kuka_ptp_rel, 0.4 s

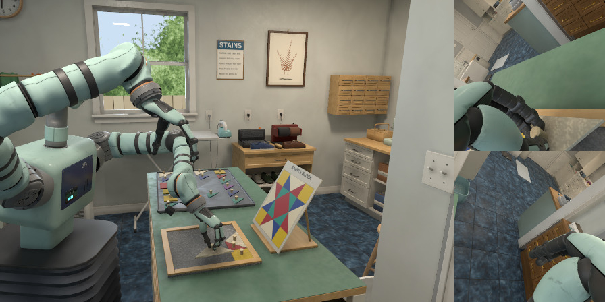R joints 143 83 -100 95 -120 108 -158, 499 -310 1286, 0 0 -100, 94 -34 0, 81, tips 13 -10 103, 18 89 104, 3 90 105. L joints 102 28 -91 89 72 -66 96, 553 -80 948, 9 -4 -100, -92 37 -10, 5, tips 13 -30 104, 20 -49 105, 5 -46 105. Torso joints 234. Base. Camera 658 -953 1447, -7 97 -23, 100 8 1

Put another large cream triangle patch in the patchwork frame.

R: PTP_REL {A1 0.24, A2 -0.06, A3 0.00, A4 -0.15, A5 -0.05, A6 0.24, A7 -0.20}
L: PTP_REL {A1 -1.20, A2 -0.94, A3 -1.70, A4 -1.52, A5 -0.95, A6 2.47, A7 0.30}
L: GRIP(2.6)
SET_torso({t1 -1.2})
